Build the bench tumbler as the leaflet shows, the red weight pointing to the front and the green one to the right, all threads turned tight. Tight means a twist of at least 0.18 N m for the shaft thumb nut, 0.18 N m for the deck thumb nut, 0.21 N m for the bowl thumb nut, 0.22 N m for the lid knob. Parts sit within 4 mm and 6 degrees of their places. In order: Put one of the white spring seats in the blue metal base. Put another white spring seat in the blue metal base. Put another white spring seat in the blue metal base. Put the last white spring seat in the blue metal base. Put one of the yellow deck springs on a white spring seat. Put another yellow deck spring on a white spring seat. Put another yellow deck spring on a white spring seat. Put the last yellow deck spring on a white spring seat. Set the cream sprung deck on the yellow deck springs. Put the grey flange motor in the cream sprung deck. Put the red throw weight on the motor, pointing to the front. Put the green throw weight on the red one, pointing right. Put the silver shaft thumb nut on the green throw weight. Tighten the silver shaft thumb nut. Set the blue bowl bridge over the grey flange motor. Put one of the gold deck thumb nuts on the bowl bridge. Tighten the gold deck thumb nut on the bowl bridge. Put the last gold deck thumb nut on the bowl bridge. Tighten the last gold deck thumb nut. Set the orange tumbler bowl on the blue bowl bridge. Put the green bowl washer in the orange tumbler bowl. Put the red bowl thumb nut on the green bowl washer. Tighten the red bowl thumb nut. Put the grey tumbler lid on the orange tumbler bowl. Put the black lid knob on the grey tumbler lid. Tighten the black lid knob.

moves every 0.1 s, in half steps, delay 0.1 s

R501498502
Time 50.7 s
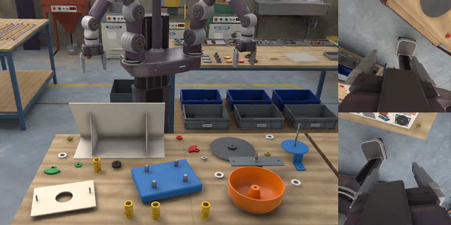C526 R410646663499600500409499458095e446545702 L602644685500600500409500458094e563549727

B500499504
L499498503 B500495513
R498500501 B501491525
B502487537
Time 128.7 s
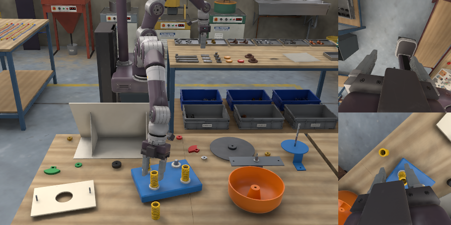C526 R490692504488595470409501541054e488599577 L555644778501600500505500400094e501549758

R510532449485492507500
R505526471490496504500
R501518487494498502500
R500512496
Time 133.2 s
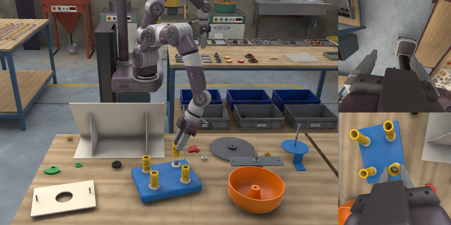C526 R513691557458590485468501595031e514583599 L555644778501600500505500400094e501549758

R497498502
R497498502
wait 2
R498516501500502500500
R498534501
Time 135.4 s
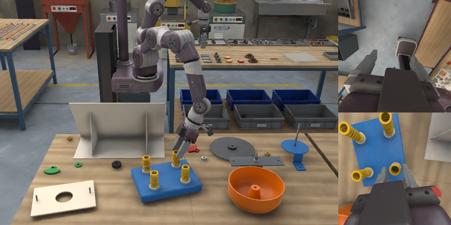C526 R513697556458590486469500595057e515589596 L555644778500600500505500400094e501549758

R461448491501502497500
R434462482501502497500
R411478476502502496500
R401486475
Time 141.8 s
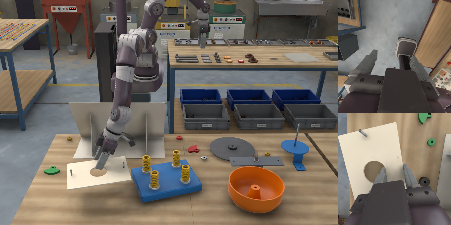C526 R435696535457589488473500596048e465591583 L555644778501600501505500400094e501549758

R577462520
R577466520499498498500
R578470522
R579474523
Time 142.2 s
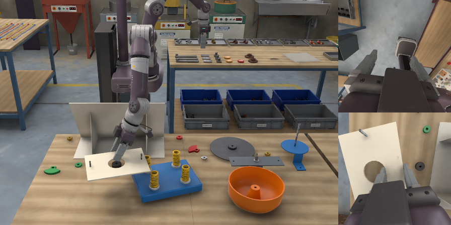C526 R452690539457590488472499596048e476583587 L555644778501600501505500400094e501549758

R582476524497498499500
R580478522
R580482522
R582484524497498499500
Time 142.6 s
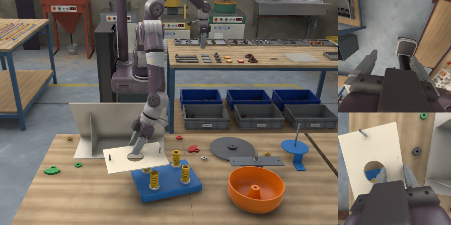C526 R470686544457589488471499596048e486579591 L555644778501600500505500400094e501549758

R582484524
R579488523498498497500
R575494521498498497500
R561500518497498499500
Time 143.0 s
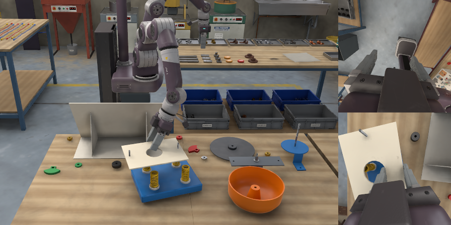C526 R488684549458590487469500595048e497577595 L555644778501600500505500400094e501549758

R544508513
R527510509
R513508506
R504504502
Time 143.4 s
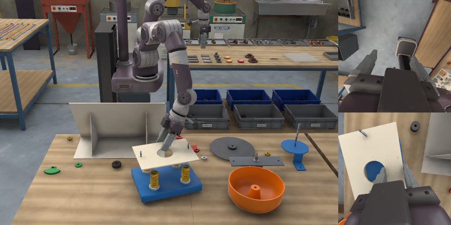C526 R497687552458590487469499595048e503579596 L555644778500600500505500400094e501549758

R501500502
R501496502
hold
hold
R498494501496500500500
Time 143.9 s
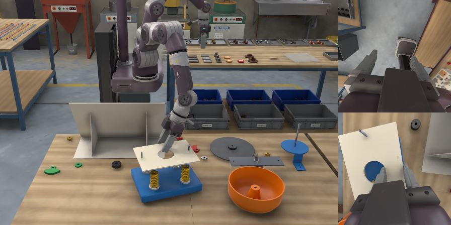C526 R498689552458590487469500595048e504581596 L555644778501600500505500400094e501549758

hold
hold
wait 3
R497492502
hold
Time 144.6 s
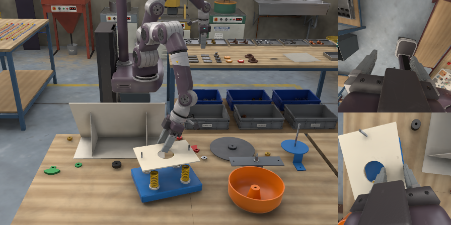C526 R497689552458590486469500595048e504581596 L555644778501600500505500400094e501549758

hold
R498494501
hold
R498504501496498498500
R500520500
R501528502496500498500
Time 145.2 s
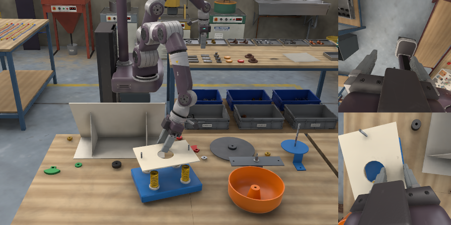C526 R497689552458590485468501595048e504581596 L555644778501600500505500400094e501549758

R501524502
R498516501
R497510502
R498506504
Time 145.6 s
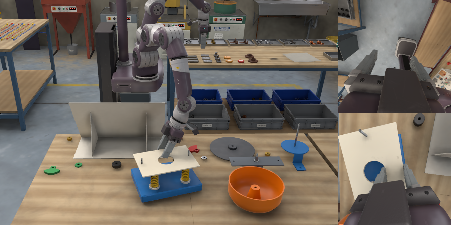C526 R497696552459590485468501595048e505586594 L555644778501600500505500400094e501549758

hold
hold
R500498500497500499500
hold
hold
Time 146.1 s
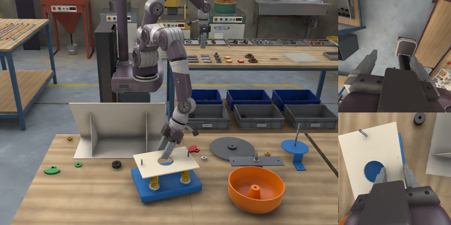C526 R497697552459590484468502595048e505587593 L555644778501600500505500400094e501549758

R498500501500500500512
hold
R498500501
hold
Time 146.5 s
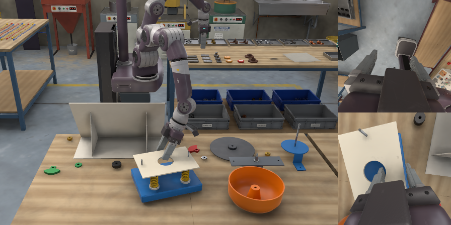C526 R497697552459590485468501595060e505587593 L555644778501600500505500400094e501549758

R499484503499500498500
R504458502
R518444503498502497475
R541448505498506494500
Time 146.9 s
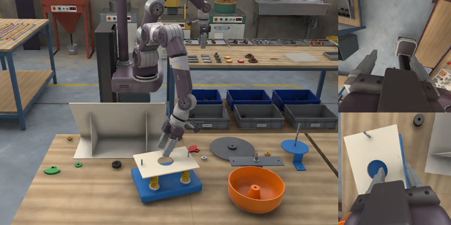C526 R499692552460590484468503595060e505584595 L555644778501600500505500400094e501549758

R568458507498510489500
R590468507498512485500
R601474507498512482500
R604480507499512479500
